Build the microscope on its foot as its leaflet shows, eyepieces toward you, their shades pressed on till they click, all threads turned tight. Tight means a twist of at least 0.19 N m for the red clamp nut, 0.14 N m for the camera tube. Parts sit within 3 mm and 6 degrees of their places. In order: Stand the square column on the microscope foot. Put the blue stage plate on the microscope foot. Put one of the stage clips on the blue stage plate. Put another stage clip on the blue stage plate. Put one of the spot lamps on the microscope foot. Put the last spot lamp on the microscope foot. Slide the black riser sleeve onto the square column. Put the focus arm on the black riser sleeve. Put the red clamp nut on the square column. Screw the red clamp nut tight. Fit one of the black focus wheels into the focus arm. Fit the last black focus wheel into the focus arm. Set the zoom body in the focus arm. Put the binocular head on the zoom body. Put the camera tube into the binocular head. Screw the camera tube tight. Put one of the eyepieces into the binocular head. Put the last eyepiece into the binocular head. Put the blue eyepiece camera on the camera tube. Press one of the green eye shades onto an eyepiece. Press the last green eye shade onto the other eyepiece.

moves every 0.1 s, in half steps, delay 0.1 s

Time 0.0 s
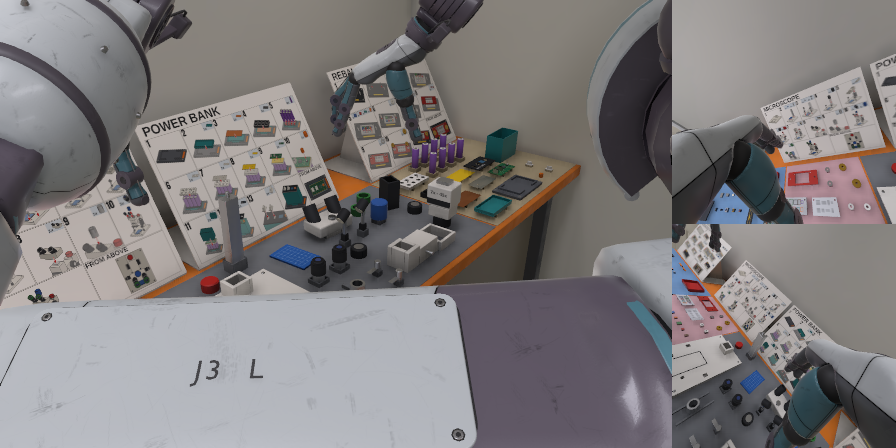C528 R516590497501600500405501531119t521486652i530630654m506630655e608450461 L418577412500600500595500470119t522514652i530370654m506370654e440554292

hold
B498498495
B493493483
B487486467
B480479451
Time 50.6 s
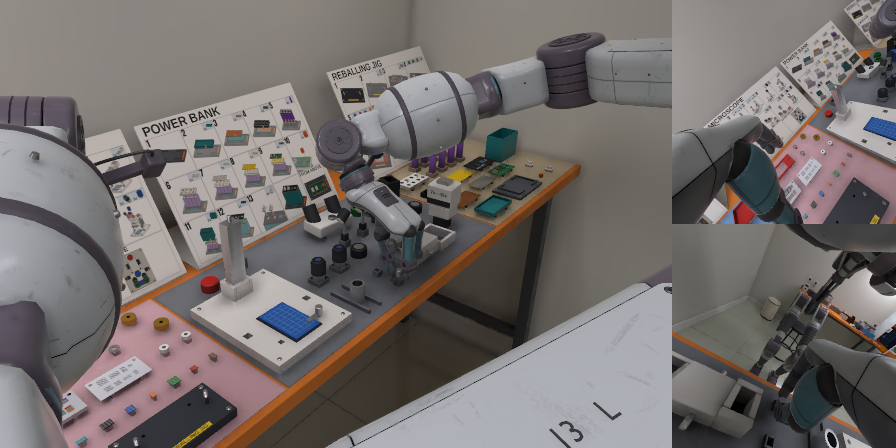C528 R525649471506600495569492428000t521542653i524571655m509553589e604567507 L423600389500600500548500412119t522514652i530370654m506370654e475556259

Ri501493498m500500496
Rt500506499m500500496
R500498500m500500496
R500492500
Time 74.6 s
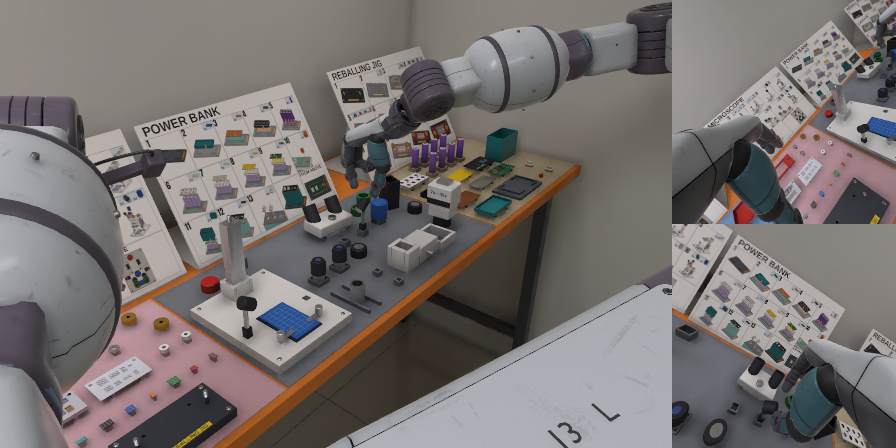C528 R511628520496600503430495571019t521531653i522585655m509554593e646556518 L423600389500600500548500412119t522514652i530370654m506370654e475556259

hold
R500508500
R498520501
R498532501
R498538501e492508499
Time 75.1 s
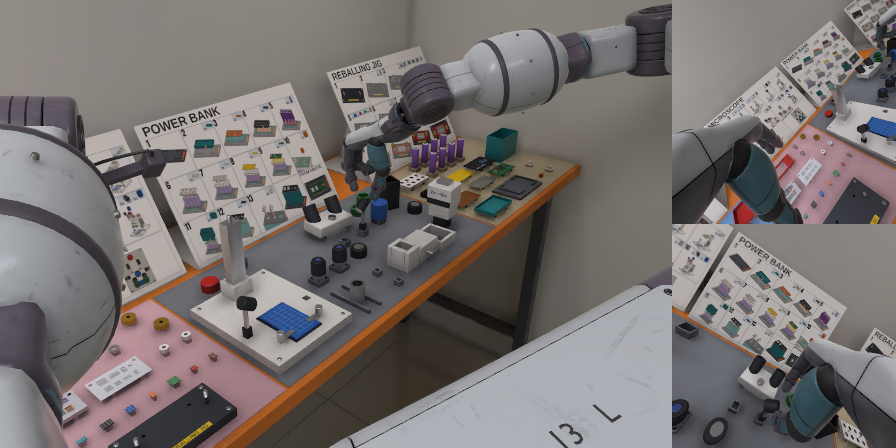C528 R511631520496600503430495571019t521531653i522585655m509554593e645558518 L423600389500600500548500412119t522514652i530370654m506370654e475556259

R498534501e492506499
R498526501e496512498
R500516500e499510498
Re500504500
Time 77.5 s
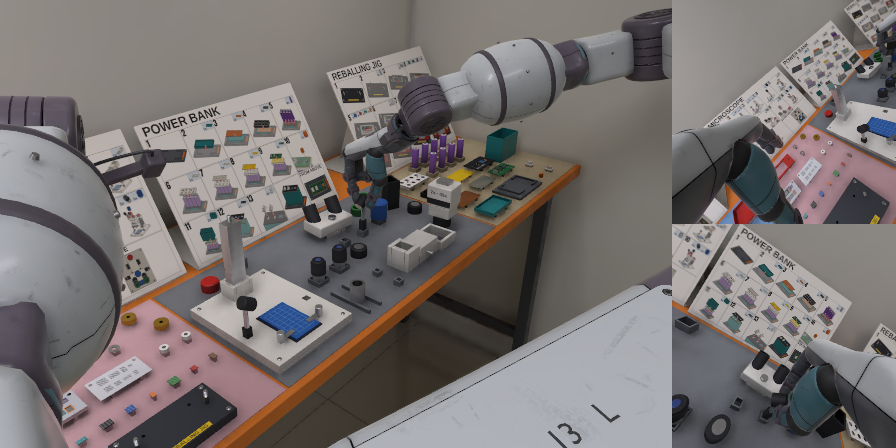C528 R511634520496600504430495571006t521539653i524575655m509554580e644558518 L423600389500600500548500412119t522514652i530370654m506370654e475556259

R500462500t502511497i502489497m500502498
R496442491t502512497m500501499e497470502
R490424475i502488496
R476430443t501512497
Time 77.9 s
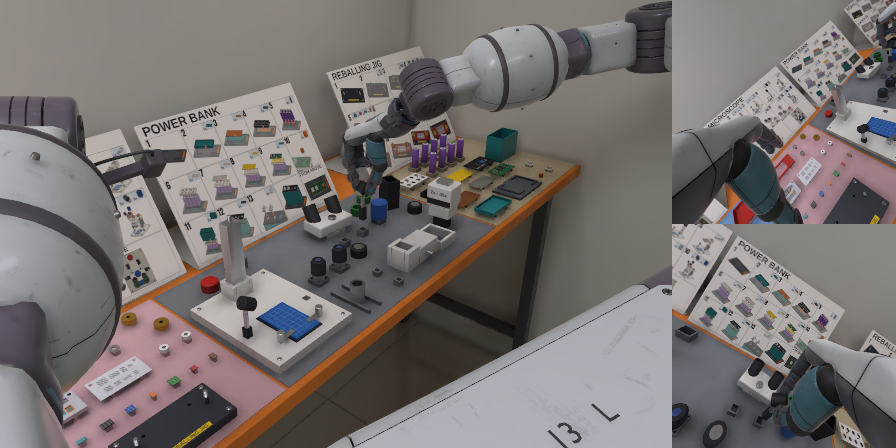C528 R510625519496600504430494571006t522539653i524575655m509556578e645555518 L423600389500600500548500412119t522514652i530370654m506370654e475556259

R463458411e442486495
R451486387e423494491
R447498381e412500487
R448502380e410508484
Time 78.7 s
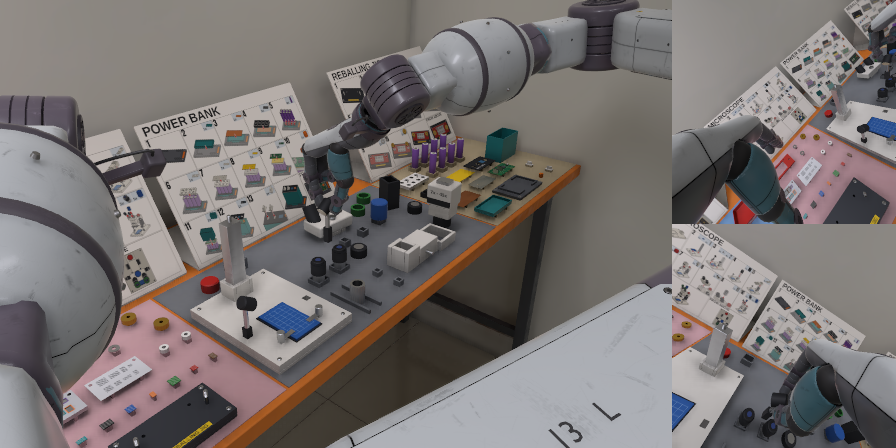C528 R490617473496600503430495571006t521539653i524575655m509556578e611553512 L423600389500600500548500412119t522514652i530370654m506370654e475556259

R455516392e408514460
R469538422e432524467
R484556460e466532480
R497560490e487532489
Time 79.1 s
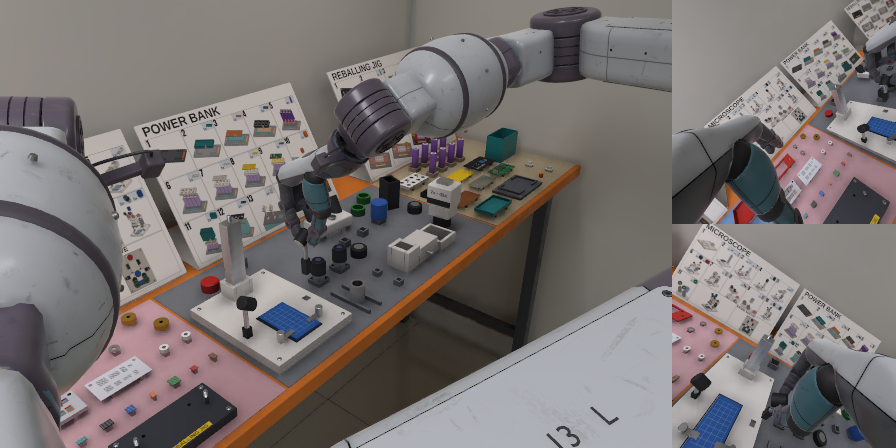C528 R483624456497600503429495571006t521539653i524575655m509556578e596558505 L422600389500600500548500412119t522514652i530370654m506370654e475556259

R501544502
R501526502
hold
hold
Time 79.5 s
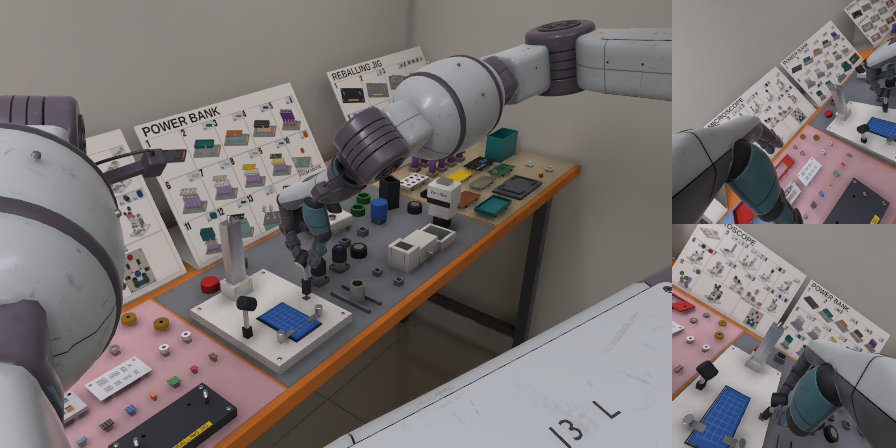C528 R483631456496600503429495571006t521539653i524575655m509556578e596561505 L423600389500600500548500412119t522514652i530370654m506370654e475556259

hold
hold
R500502500
R500506500498502501500
R500508500497504500500
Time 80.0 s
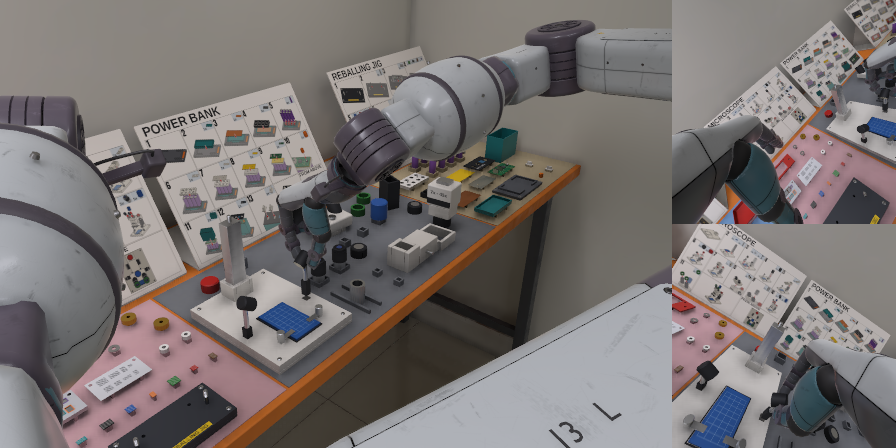C528 R483631456496600503430495571006t521539653i524575655m509556578e596562505 L423600389500600500548500412119t522514652i530370654m506370654e475556259

R501508502
R500506500
R500506500
hold
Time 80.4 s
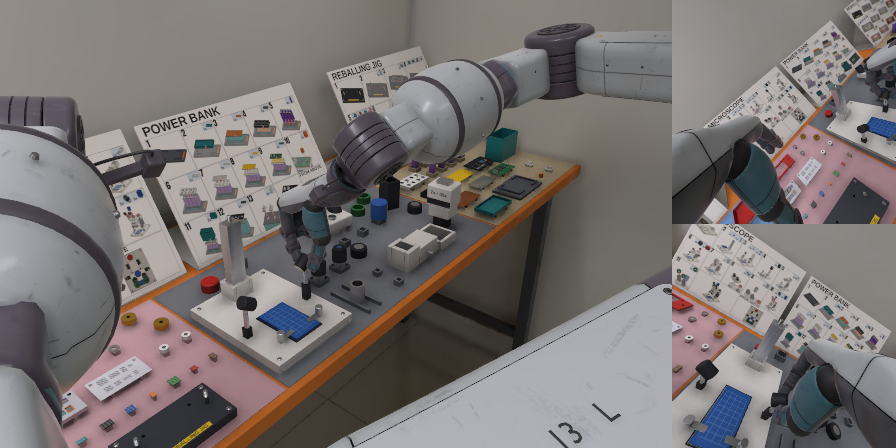C528 R483633456497600502431496572006t521539653i524575655m509556578e596563505 L423600389500600500548500412119t522514652i530370654m506370654e475556259

R500502500
R500502500
R500504500
R500504500
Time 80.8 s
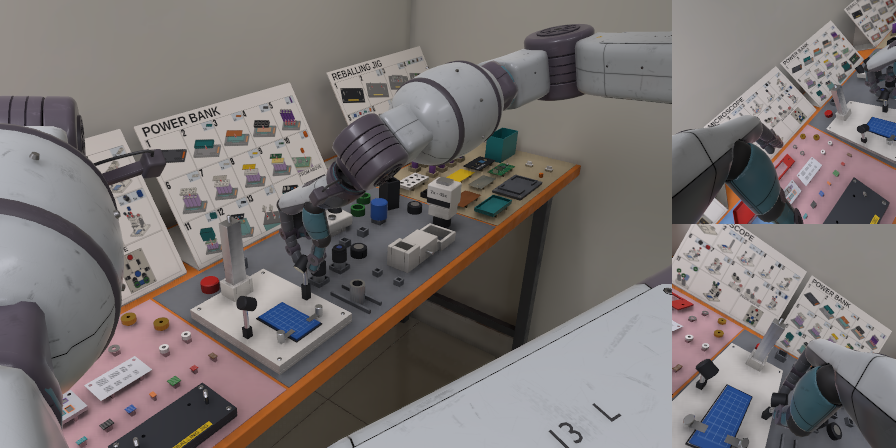C528 R483633456497600502431496572006t521539653i524575655m509556578e596563505 L423600389500600500548500412119t522514652i530370654m506370654e475556259

R500508500
R500510500
R500510500
R500508500
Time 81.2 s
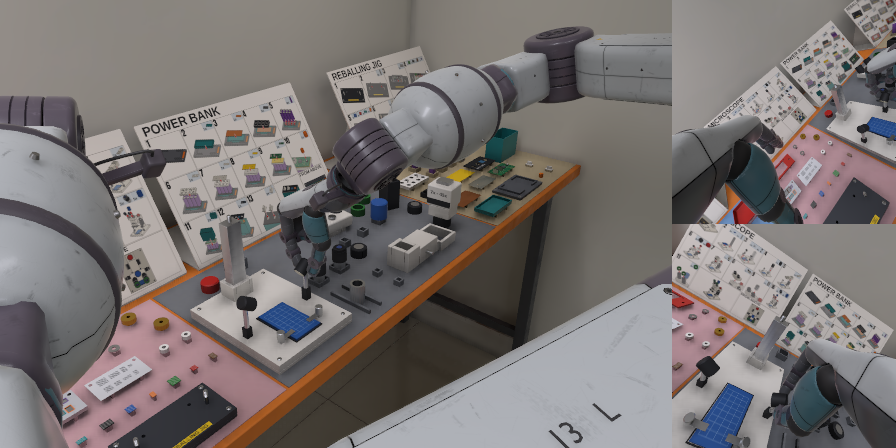C528 R483635456497600502431496572006t521539653i524575655m509556578e596564504 L423600389500600500548500412119t522514652i530370654m506370654e475556259

R500508500t502513497
hold
R500502500
hold
hold
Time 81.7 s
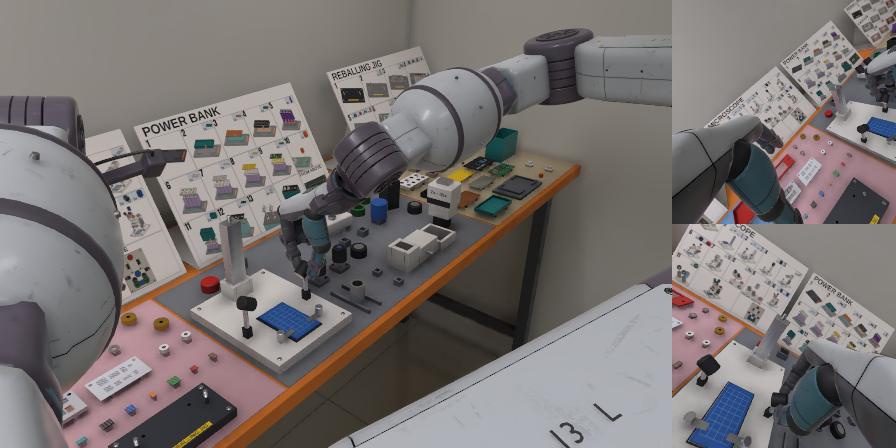C528 R483636456497600502431496572006t522539653i524575655m509556578e596565504 L423600389500600500548500412119t522514652i530370654m506370654e475556259

Rt502509498i501492498
Rt500502499i500498499
Rt500499500i500501500
hold
Rt500499500i500501500
Rt500499500
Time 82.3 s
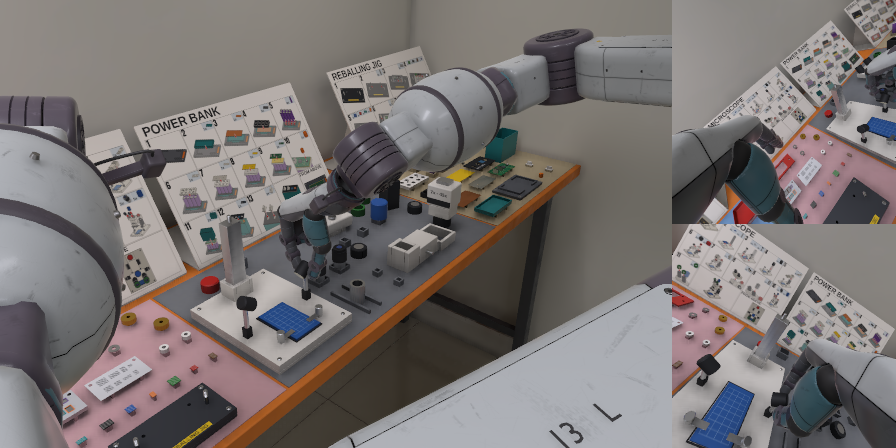C528 R483636456497600502431496572008t521537653i524577655m509556578e596565504 L423600389500600500548500412119t522514652i530370654m506370654e475556259

Rt500497500i499503500
Rt500496500i499504500
Rm500500502
Ri500503500m500499507
R500498500
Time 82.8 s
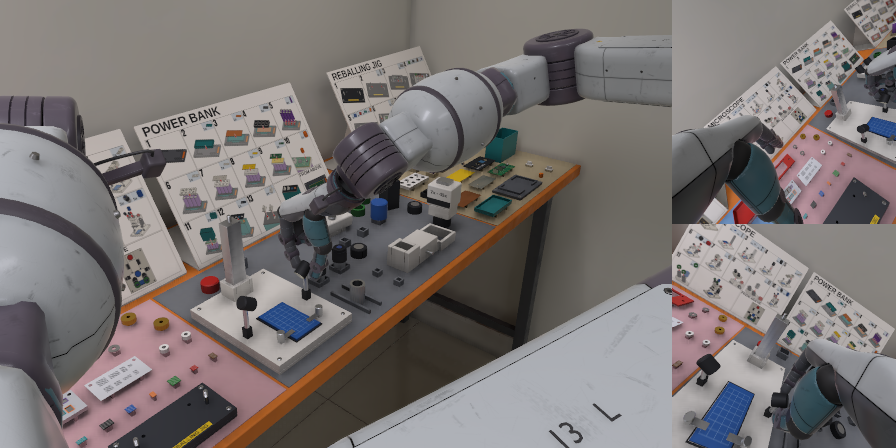C528 R483636456497600502431496572015t521533653i523581655m509556580e596565504 L423600389500600500548500412119t522514652i530370654m506370654e475556259

R500486500i500501500
R500474500m500498505e500482503
R502464499m500498505e501474504
R502462499m500498505
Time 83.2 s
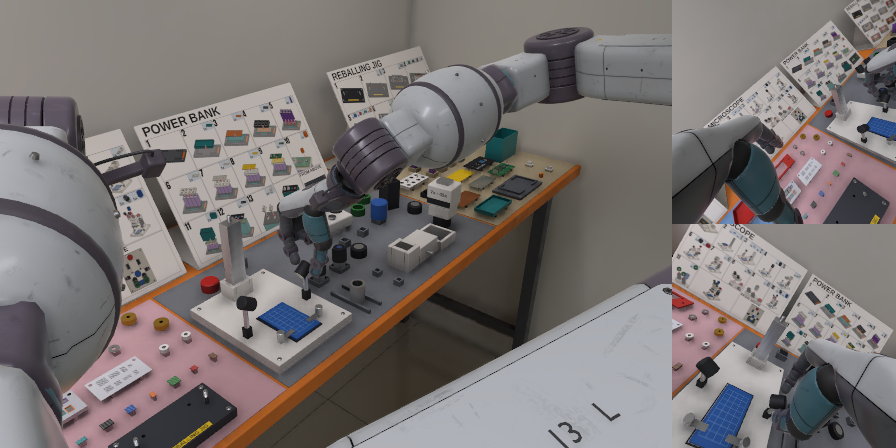C528 R483633456496600502431496572014t521533653i523583655m509554587e596562505 L423600389500600500548500412119t522514652i530370654m506370654e475556259

R502468499m499500503
R502480499
R500490500m500501502
Rm500501502
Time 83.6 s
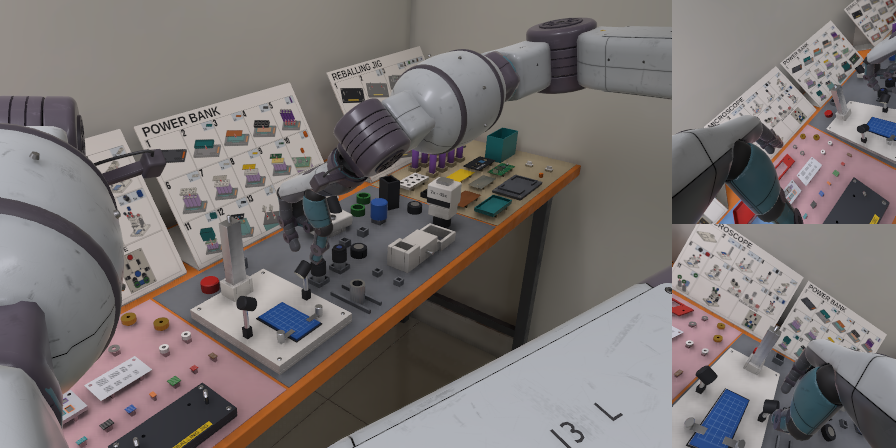C528 R483627456496600502431496572014t521533653i523583655m508553591e596560505 L423600389500600500548500412119t522514652i530370654m506370654e475556259

Rm500501502
Rm500501501
Ri500501500
Rt500494502i500508502m500501505
Rt500479503i501522503m499505526
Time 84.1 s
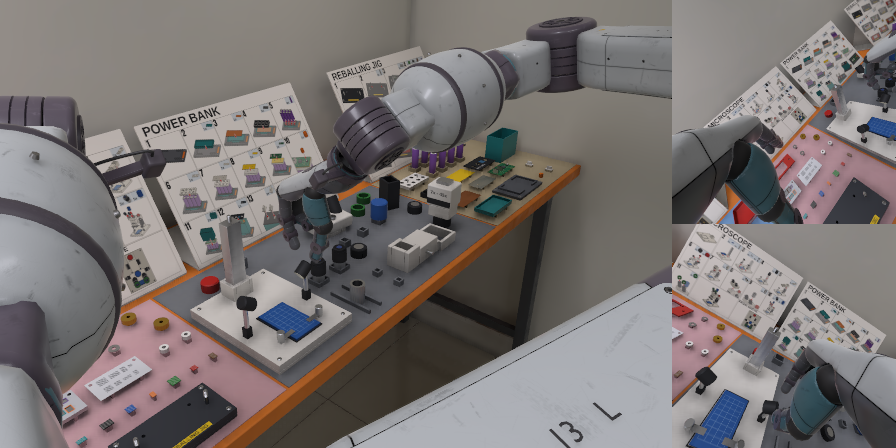C528 R483627456497600502431496572015t521533653i523583655m509554593e596560505 L423600389500600500548500412119t522514652i530370654m506370654e475556259

Rt500465501i503536501m497532552
Rt501462498i505537497m497562554
Rt501472496i506524496m498569533
Ri504511497
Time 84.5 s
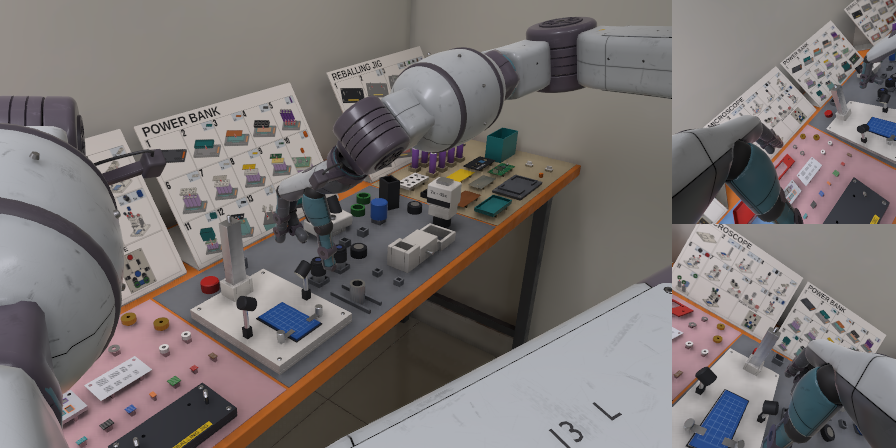C528 R483627456497600502431496572106t522491653i528625655m505610655e596560505 L423600389500600500548500412119t522514652i530370654m506370654e475556259

Rm501521499
hold
hold
hold
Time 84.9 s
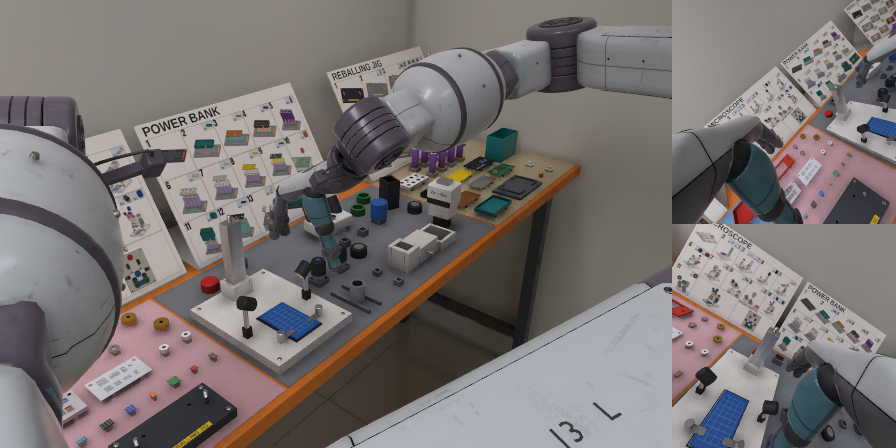C528 R483627456497600502431496572119t522486652i530630653m506631654e596560505 L423600389500600500548500412119t522514652i530370654m506370654e475556259

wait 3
R507500517500494500500t499505501i500496501m500499500
R516502536500488500500t499509501i500493501m500495500
R527502562500478500500t499511501i500490501m500492500e570486533
R537502579499470498500t500511500i500490500m500490500e592482540
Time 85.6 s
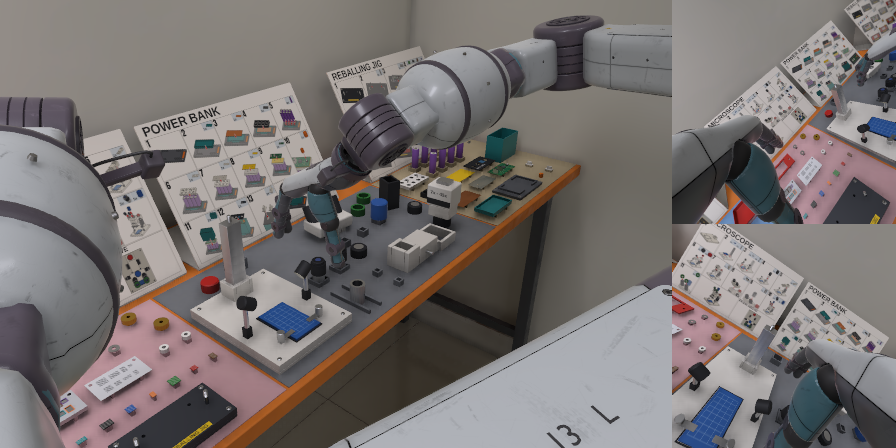C528 R486627463497600502425496566109t521495653i530622655m506626654e604559509 L423600389500600500548500412119t522514652i530370654m506370654e475556259

R544502599499466498500t500511500i500490500m500489500e612480543
R548506605499462498500t500511500i500490500m500489500e618484538
R549502610500460500500t500511500i500490500m500489500e618482531
R549500613498460501500t500511500i500489500m500489500e613480525
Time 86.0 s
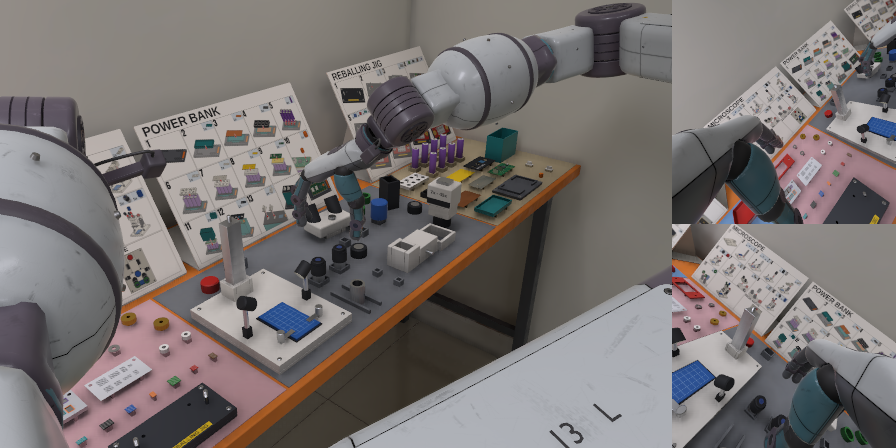C528 R496628483498600502410497544082t521508653i530609655m506612654e626555516 L423600389500600500548500412119t522514652i530370654m506370654e475556259

R549502613497460500500t500511500i500489500m500489500e598482516
R550506612499460498500t500511500i500489500m500489500e584480511
R548502611500462500500t500509500i500489500m500489500
R546504609499462498500t500507500i500495500m500489500
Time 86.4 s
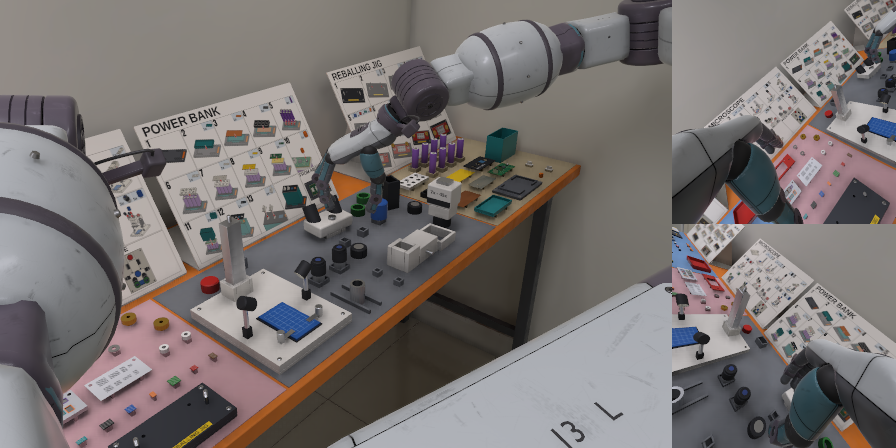C528 R505628503498600501402498520058t521520653i530597655m506600654e641551518 L423600389500600500548500412119t522514652i530370654m506370654e475556259

R545502608499462498500t500501500i500495500m500495500
R544502606499462498500t500502500m500496500
R547504607499462498500t500499500i500498500m499500500
R548504608499462498500t500504500i500496500m500498500e513524498
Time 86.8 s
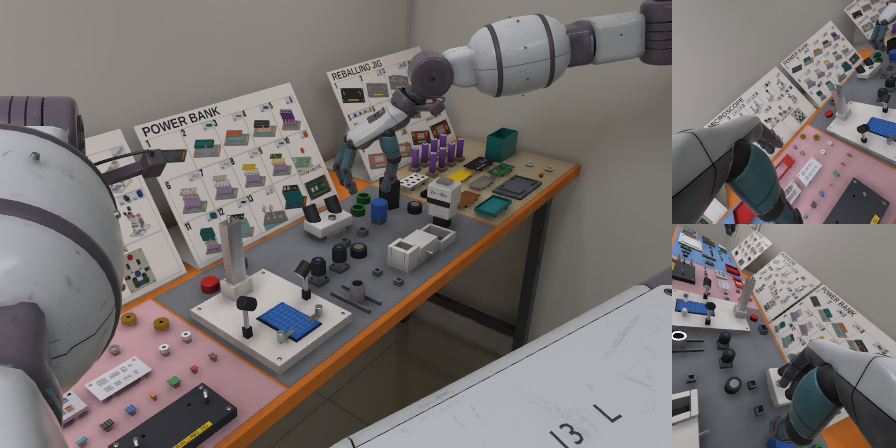C528 R516629527499600500401499490047t521524653i529590655m506592654e652553518 L423600389500600500548500412119t522514652i530370654m506370654e475556259

R546504605499464498500t500501500i501500500e499520498
R540504597500466500500t500502500i500499500m500499500e489520498
R535508580500470497500i500502500e479520498
R528510566500474497500e472516498
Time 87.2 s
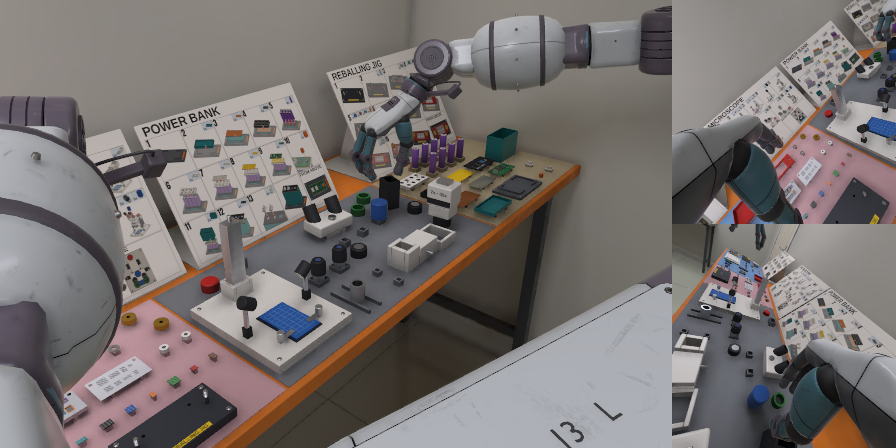C528 R525630547499600499406499466044t521525653i530589655m506591654e651558518 L423600389500600500548500412119t522514652i530370654m506370654e475556259

R520514545502482499500
R511516526502490499500
R505512511
hold
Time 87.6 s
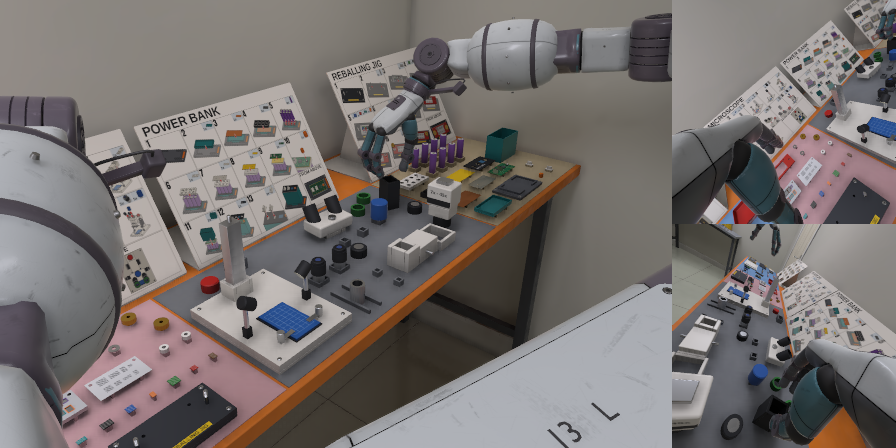C528 R528632554500600499409499458045t521526653i530591655m506591654e648560517 L423600389500600500548500412119t522514652i530370654m506370654e475556259

hold
hold
R500512500
R500524500
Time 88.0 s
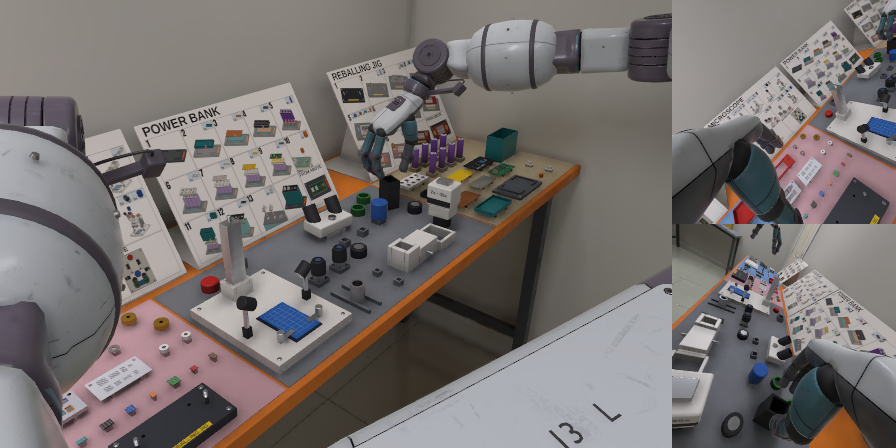C528 R528633554500600500409500458045t521526653i530591655m506591654e647560517 L423600389500600500548500412119t522514652i530370654m506370654e475556259

R500534500
R498534501
R500532500
R500522500
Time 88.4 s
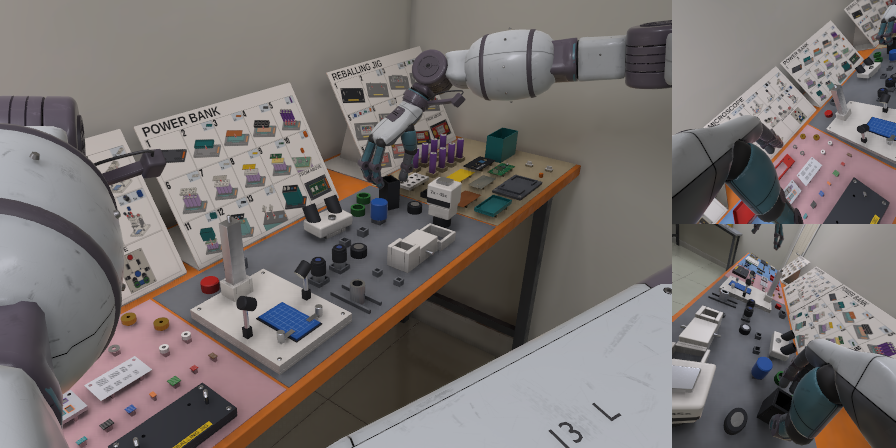C528 R528640554500600499409500458045t521526653i530591655m506591654e646564517 L423600389500600500548500412119t522514652i530370654m506370654e475556259

R500510500
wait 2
Rt500503500i500496500m500497500
Rt500507500i500492500m500494500
Rt500510500i500490500m500491500
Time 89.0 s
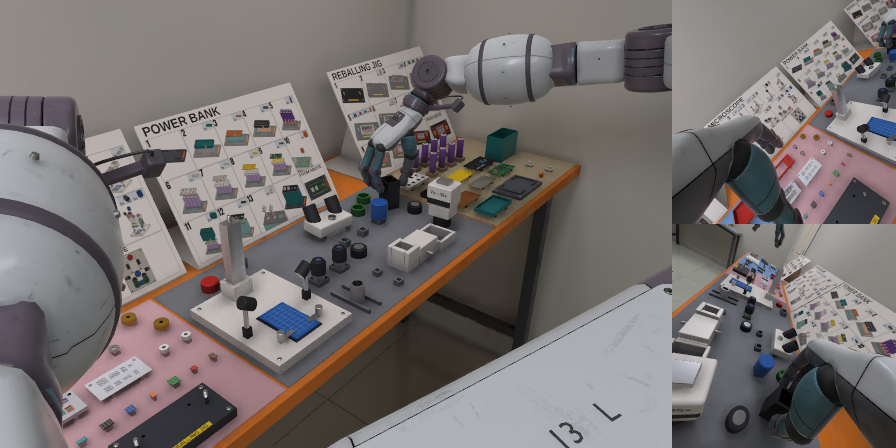C528 R528642554500600500409500458041t522527653i530589655m506589654e646565517 L423600389500600500548500412119t522514652i530370654m506370654e475556259

Rt500511500i500494500m500489500
Rt500503500m500495500
Rt500503499i500495499m500500499
R500502500t501513496i500489497m500498498
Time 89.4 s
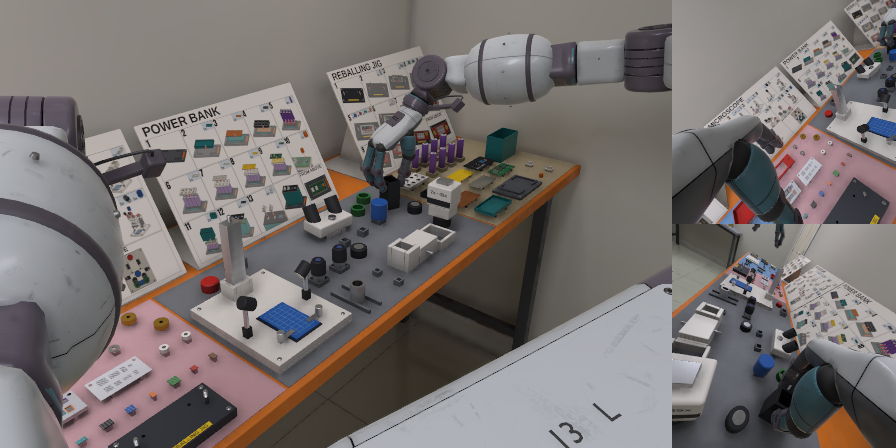C528 R528641554500600500409500458030t522532654i530583655m506582655e646565517 L423600389500600500548500412119t522514652i530370654m506370654e475556259

Rt502523493i500484495m500494497
Rt502525492i500483494m501493497
Rt502525492i499482494m501491497
hold
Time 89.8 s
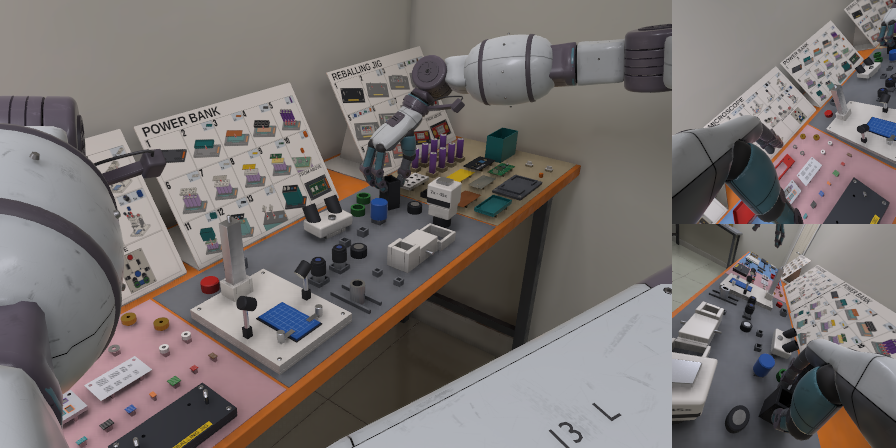C528 R528642554500600500409500458027t521534653i530581654m506583654e646565517 L423600389500600500548500412119t522514652i530370654m506370654e475556259

hold
R500482500e500486503
R500458500e505474504
R500424500e509464506
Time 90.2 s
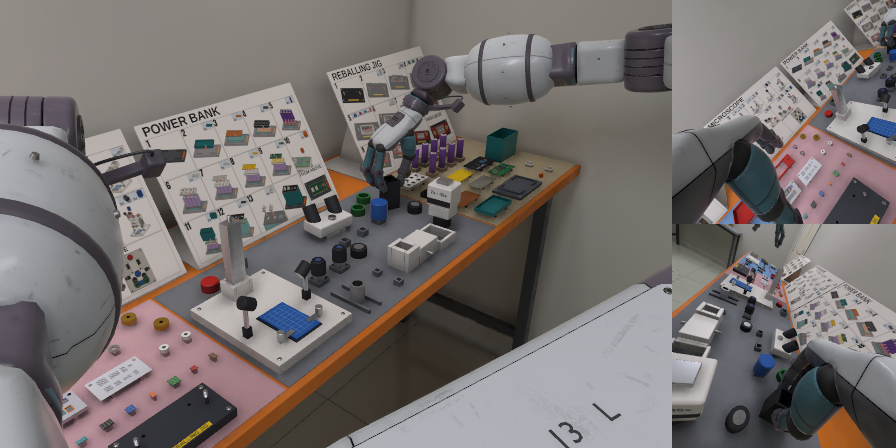C528 R528640554500600500409500458027t521534653i529581654m506582654e647562517 L423600389500600500548500412119t522514652i530370654m506370654e475556259

R502402499e513458505
R501382502e509454506
R500374500e508448504
R497372500e504446502
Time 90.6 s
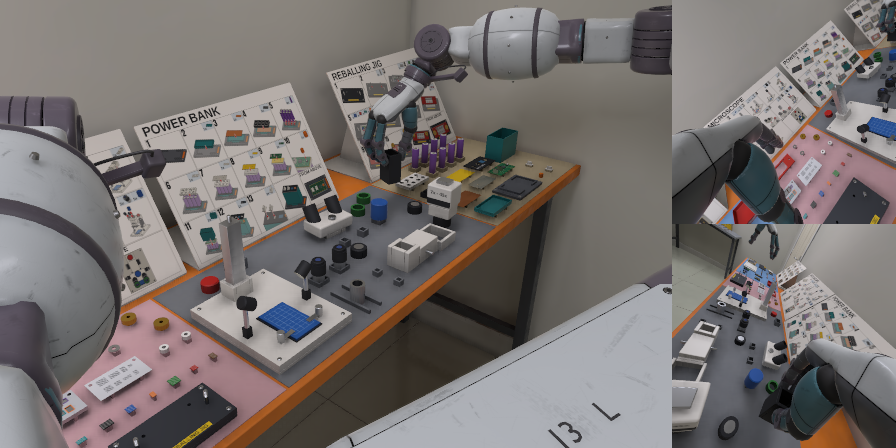C528 R528619554500600500409500458027t521534653i529581654m506582654e649553518 L423600389500600500548500412119t522514652i530370654m506370654e475556259

R493376493499502498500e500448500
R474392467499512498500e496454501
R451418439500522500500e496460501
R434456415500528500500e490466500
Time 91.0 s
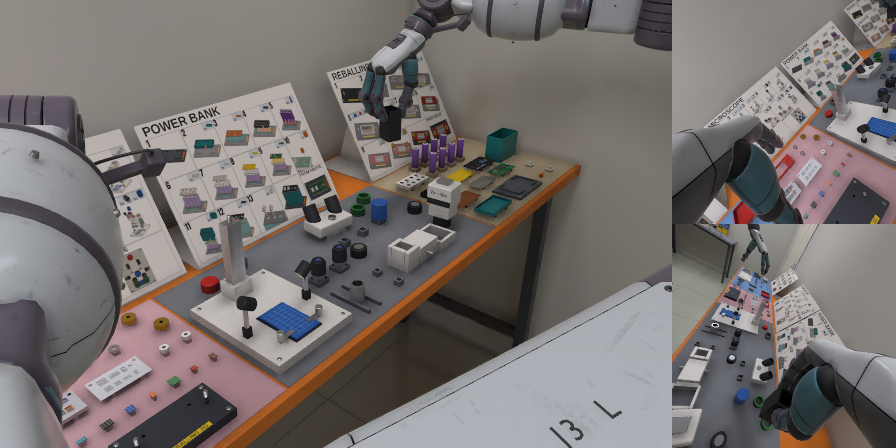C528 R525595550501600500407500463027t521534653i529581654m506582654e649543518 L423600389500600500548500412119t522514652i530370654m506370654e475556259

R424484404500532500500e486472498
R419496398500534500500e472478498
R419502398500536500500e460474496
R419502398500536503500e452472495
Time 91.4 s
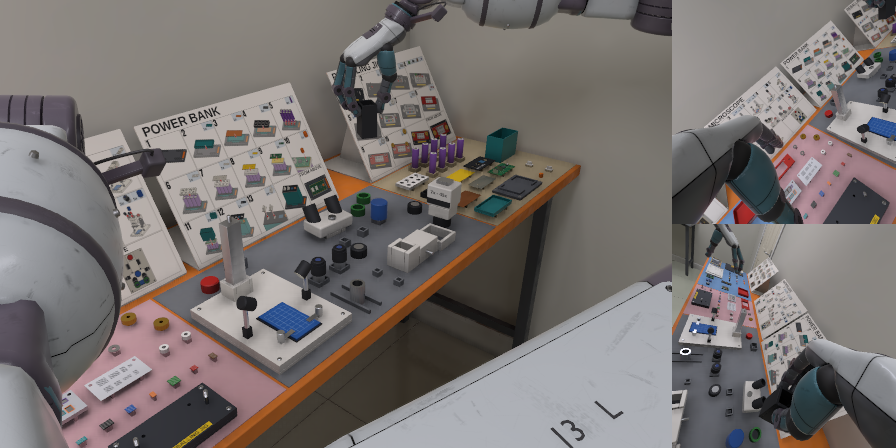C528 R511591533501600500402501482027t521534653i529581654m506582654e645539518 L423600389500600500548500412119t522514652i530370654m506370654e475556259

R418496396501536504500e443466492
R423504395501534502500e430466488
R418498396501534502500e420464484
R419498398501534502500e410466478
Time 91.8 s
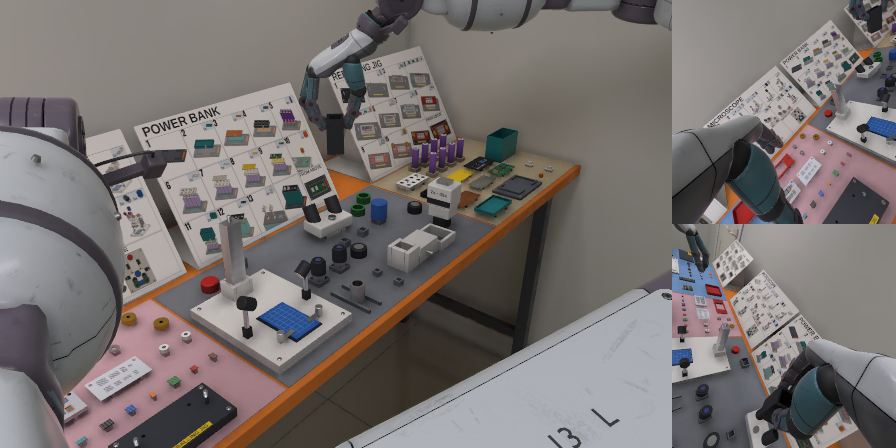C528 R494592512501600500400501508027t521534653i529581654m506582654e634532516 L423600389500600500548500412119t522514652i530370654m506370654e475557260

R419502398500536500500e401474472
R419502398501536502500e394476465
R419502398501536502500e388476457
R418498396501536502500t503525493i500483495m500492498e384474448
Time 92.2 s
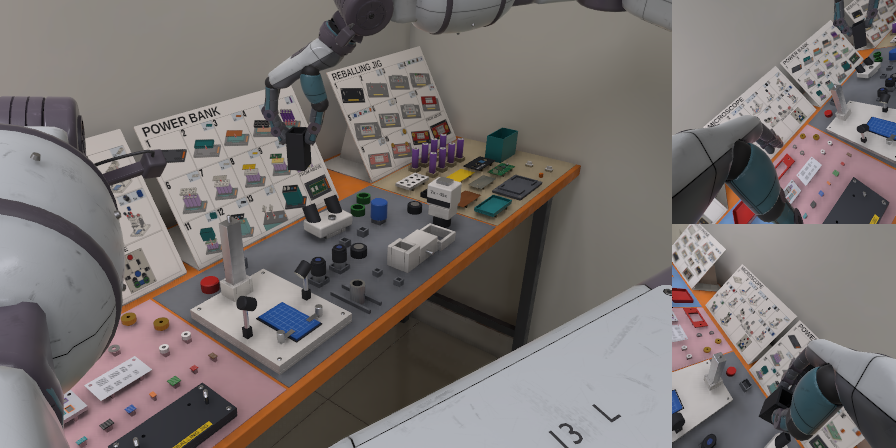C528 R477591492501600499406501533027t521534653i529581654m506582654e614526511 L423600389500600500548500412119t522514652i530370654m506370654e475556260

R419500398502534499500e381484440
R422502401502534499500e383488433
R428504409503532500500e391490430
R442510426501524502500e416496442
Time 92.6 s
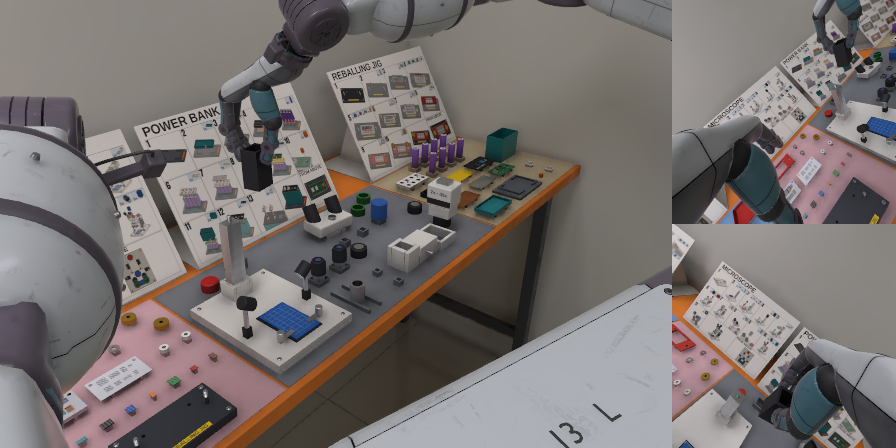C528 R461591471501600499417501555027t521534653i530581655m506582654e590522500 L423600389500600500548500412119t522514652i530370654m506370654e475556259

R460520448500518500500e439506455
R480530475e466516477
R493526493e483512490
R501520502
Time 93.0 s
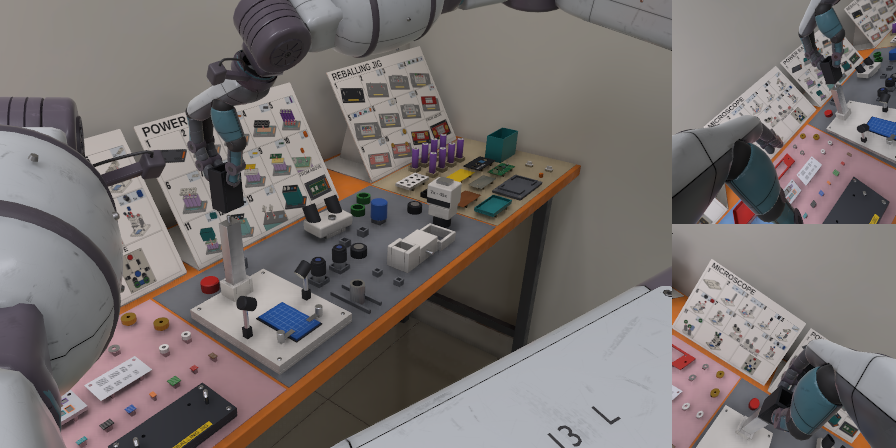C528 R451594460501600499425501566027t521534653i530581655m506582654e576523490 L423600389500600500548500412119t522514652i530370654m506370654e475556259

R501508502501500502500
hold
hold
hold
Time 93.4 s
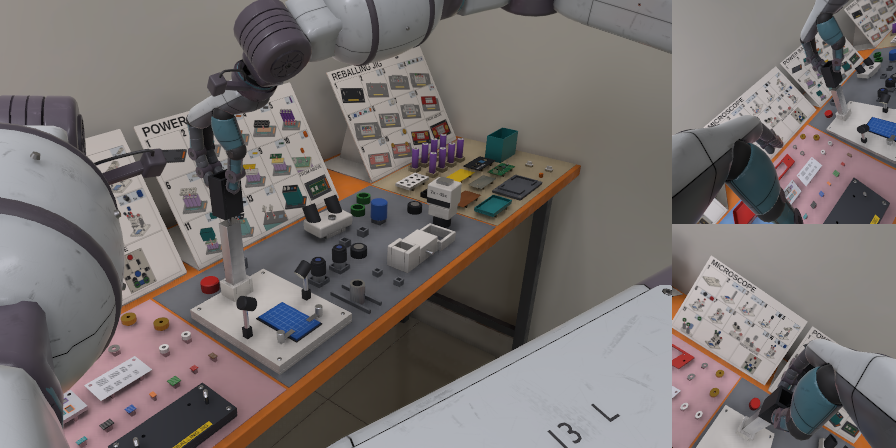C528 R451597460500600500425500566027t521534653i530581655m506582654e576524490 L423600389500600500548500412119t522514652i530370654m506370654e475556259

R500504500502502499500
R500508503502506499500
R498512501
R500512500
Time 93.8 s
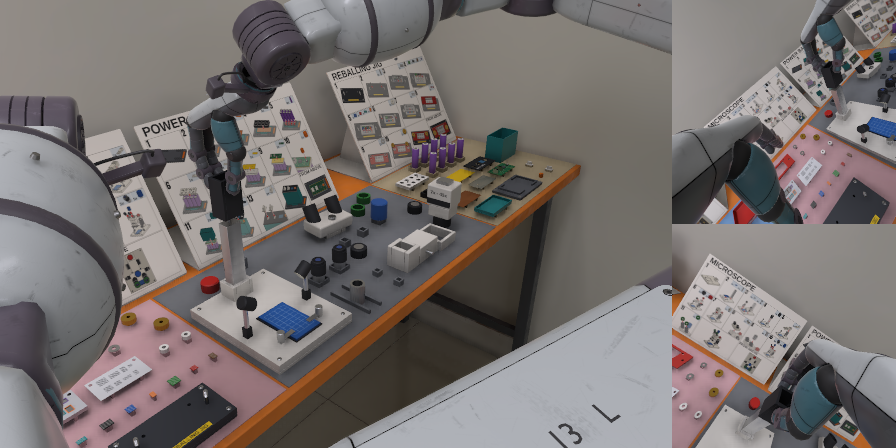C528 R451598460501600501427500568027t521534653i530581655m506582654e575524490 L423600389500600500548500412119t522514652i530370654m506370654e475556259

R500512500
R500510500
R500508500
R500506500
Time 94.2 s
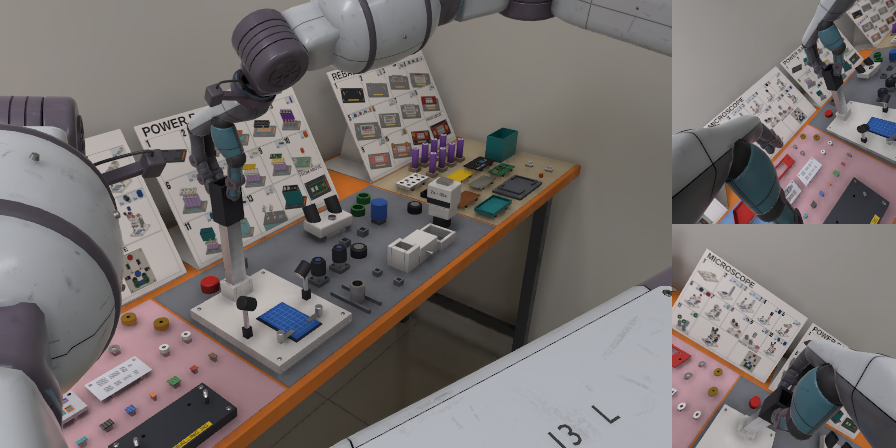C528 R451600460501600501427500568027t521534653i530581655m506582654e574525490 L423600389500600500548500412119t522514652i530370654m506370654e475556259

R500504500
R500504500
hold
hold
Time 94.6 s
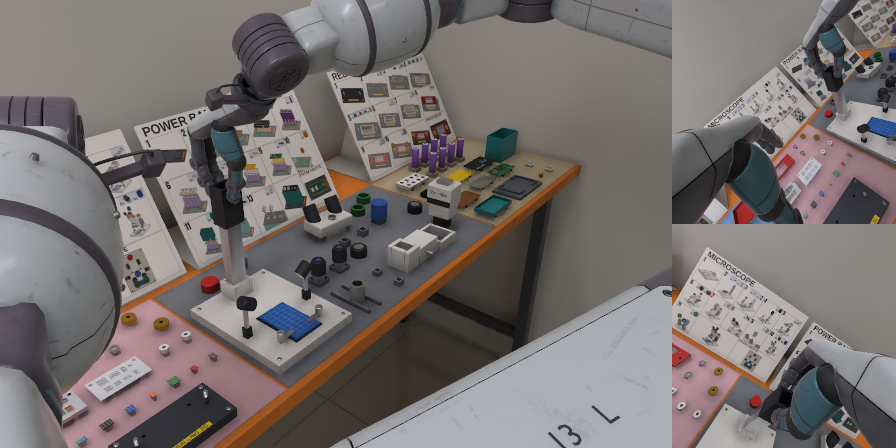C528 R451602460501600501427500568027t521534653i530581655m506582654e574526490 L423600389500600500548500412119t522514652i530370654m506370654e475556259

hold
R500518500
R500538500e494518499
R500556500e494522499
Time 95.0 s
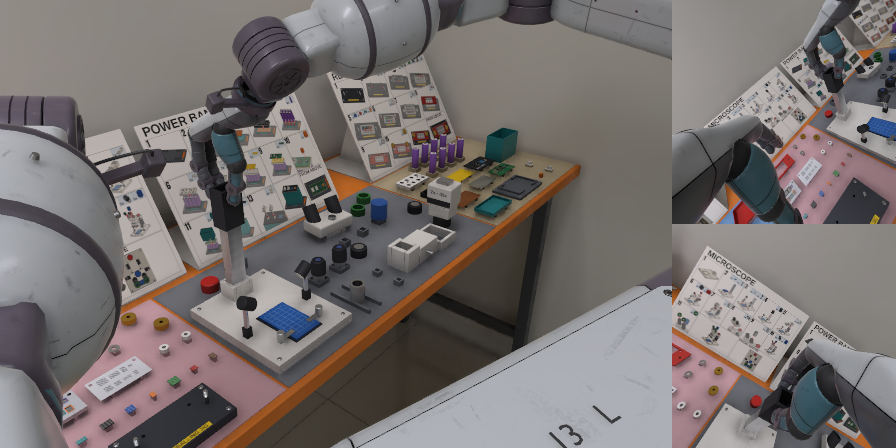C528 R451605460501600501427500568027t521534653i530581655m506582654e574528490 L423600389500600500548500412119t522514652i530370654m506370654e475556259

R500560500
R502568499
R500566500
R500562500e489530495
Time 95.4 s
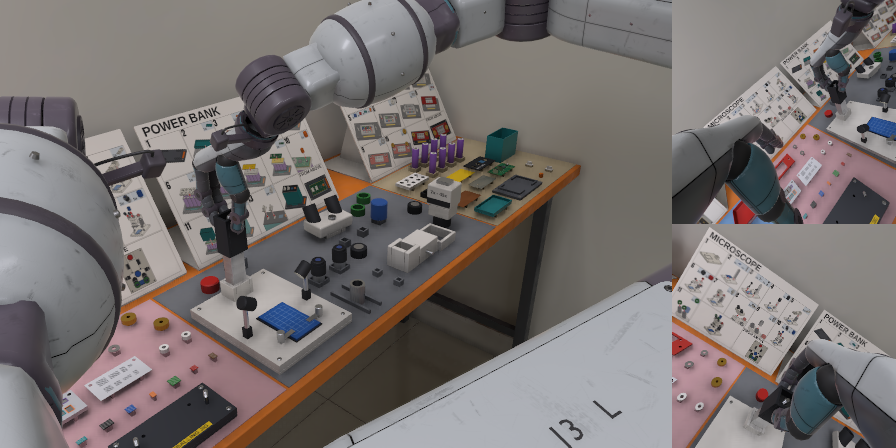C528 R451618460501600501427500568027t521534653i530581655m506582654e572535490 L423600389500600500548500412119t522514652i530370654m506370654e475556259

R500558500
R500544500
R500532500
R500520500
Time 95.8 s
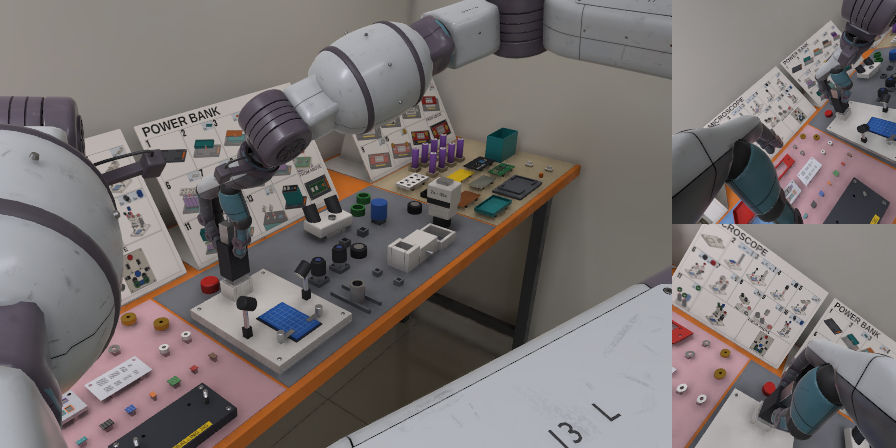C528 R451628460501600501427500568027t521534653i530581655m506582654e571539489 L423600389500600500548500412119t522514652i530370654m506370654e475556259

R500512500
R500506500
hold
hold
hold
